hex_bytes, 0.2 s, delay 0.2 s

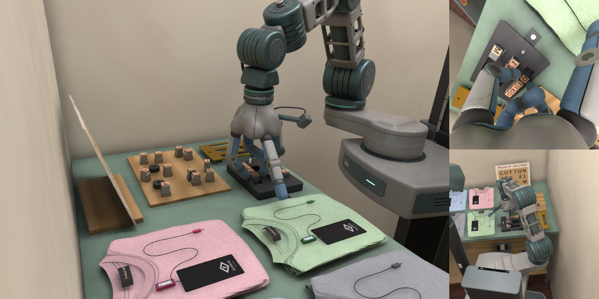R 72 311 653, 1 100 7, -94 3 -33, 22, tips 0 -22 156, 126 0 136, 0 19 158, 23 0 98. Base. Camera 353, 1 37 93, 100 -2 0

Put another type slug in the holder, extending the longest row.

7F5801757800800800E0F80082A81B800800800800800800800800800800800800
